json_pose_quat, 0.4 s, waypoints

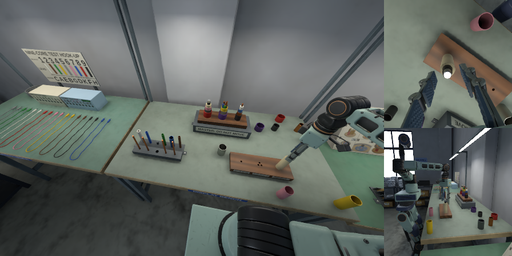R 387 -264 1025, 0 0 -100, -77 64 0, 50. Base. Head 10 48. Camera -2 149 1553, 66 12 -74, 17 -98 0
{"arm": {"position": [0.387, -0.264, 1.025], "rotation": [0.001, -0.423, 0.906, 0.000], "gripper": 0.050}, "base": [0.000, 0.000, 0.000], "head": [0.176, 0.835]}

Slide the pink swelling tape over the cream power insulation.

{"arm": {"position": [0.329, -0.258, 1.062], "rotation": [0.001, -0.423, 0.906, 0.001], "gripper": 0.065}, "head": [0.178, 0.834]}
